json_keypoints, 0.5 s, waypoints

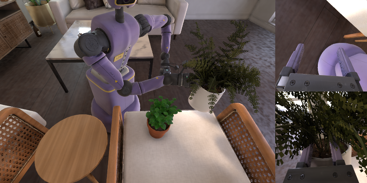R 537 162 650, 87 45 19, 45 -89 7, 33. L 298 255 431, 45 -40 -80, -35 -90 25, 68. Camera 589 -391 1048, -44 52 -73, 75 66 2
{"right": {"points": [432.5, 107.3, 627.2, 525.1, 185.3, 648.5, 549.0, 137.7, 652.0]}, "left": {"points": [244.3, 302.0, 527.2, 282.8, 214.8, 442.0, 313.7, 294.2, 420.1]}}

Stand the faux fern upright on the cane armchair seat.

{"right": {"points": [434.5, 104.5, 590.9, 534.3, 167.1, 615.5, 543.2, 149.3, 617.1]}, "left": {"points": [244.4, 301.8, 527.2, 283.0, 214.6, 442.1, 313.8, 294.0, 420.1]}}
